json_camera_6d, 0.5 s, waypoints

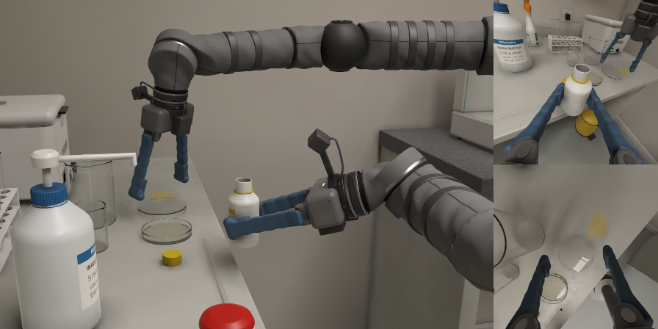R -169 37 1044, -17 91 38, 56 -23 80, 112. L -8 85 818, -90 24 36, 30 -27 92, 43. Camera 384, 0 -96 -28
{"right": {"position": [-0.169, 0.037, 1.044], "rotation": [-0.813, -0.344, 0.469, 0.557, -0.230, 0.798], "gripper": 0.112}, "left": {"position": [-0.008, 0.085, 0.818], "rotation": [-0.320, -0.932, -0.169, 0.298, -0.268, 0.916], "gripper": 0.043}}

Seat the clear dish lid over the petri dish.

{"right": {"position": [-0.169, 0.042, 1.044], "rotation": [-0.813, -0.346, 0.468, 0.557, -0.229, 0.798], "gripper": 0.112}, "left": {"position": [-0.008, 0.085, 0.818], "rotation": [-0.320, -0.932, -0.169, 0.298, -0.268, 0.916], "gripper": 0.034}}
